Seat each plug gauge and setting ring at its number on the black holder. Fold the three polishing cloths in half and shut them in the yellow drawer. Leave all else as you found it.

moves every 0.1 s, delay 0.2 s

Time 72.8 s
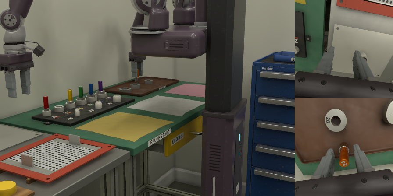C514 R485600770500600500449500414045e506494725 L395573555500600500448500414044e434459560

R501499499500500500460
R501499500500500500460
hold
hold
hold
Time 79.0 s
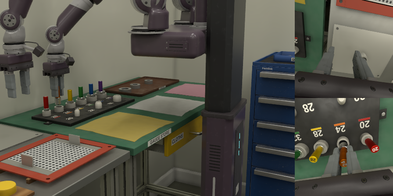C514 R411591624500600500448500414017e463489636 L395573555500600500448500414044e434459561

R503504501
R502503501
R502503501
R502504501
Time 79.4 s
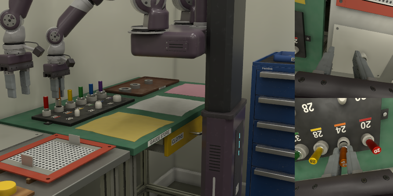C514 R411593624500600500448500414017e463490637 L395573555500600500448500414044e434459561

R502504500
R501503500
R501503500
R501504501
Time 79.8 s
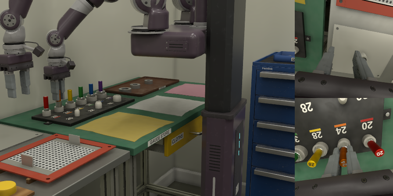C514 R411595624500600500448500414017e463492636 L395573555500600500448500414044e434459561

R501504501
R502504501
R501503500
R501504500
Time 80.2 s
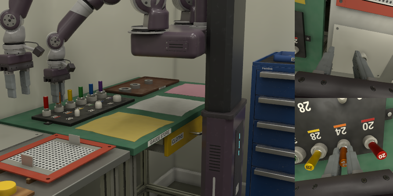C514 R411597624500600500448500414017e463494636 L395573555500600500448500414044e434459561

R501505500
R501499501
hold
hold
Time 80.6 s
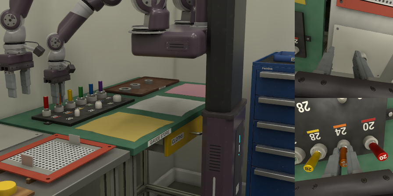C514 R411598624500600500448500414017e463495636 L395573555500600500448500414044e434459561

hold
hold
hold
R501499500500500500527
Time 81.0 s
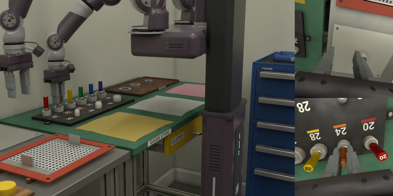C514 R411598624500600500448500414017e463495636 L395573555500600500448500414044e434459561

hold
hold
R502499501
hold
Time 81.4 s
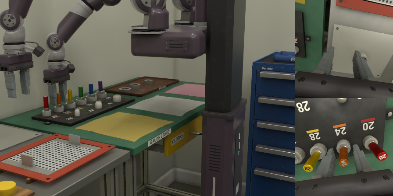C514 R411598624500600500448500414044e463495636 L394573555500600500448500414044e434459561

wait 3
R502499501
hold
R502499501
R502499501
hold
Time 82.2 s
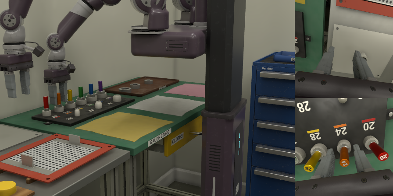C514 R412598624500600500448500414044e463494637 L395573555500600500448500414044e434459561

hold
R501497500
R501494500
R502489501
R502485501
R501481501
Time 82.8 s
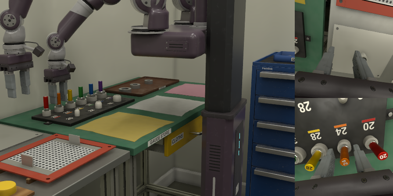C514 R412596624500600500448500414044e463492637 L395573555500600500448500414044e434459561

R501477501
R503473503
R506472506500499500500
R511476514500494500500
